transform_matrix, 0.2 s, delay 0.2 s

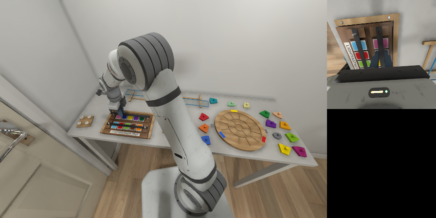R 499 317 874, 1 0 -100, 96 -28 1, 14. Base. Camera 1 138 1444, 65 -10 -75, -15 -99 0
matrix: 0.279 0.960 0.007 0.499 0.960 -0.279 0.005 0.317 0.006 0.005 -1.000 0.874; gripper: 0.014
base: 0.000 0.000 0.000

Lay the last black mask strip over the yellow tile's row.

matrix: 0.279 0.960 0.006 0.498 0.960 -0.279 0.004 0.317 0.006 0.005 -1.000 0.858; gripper: 0.009
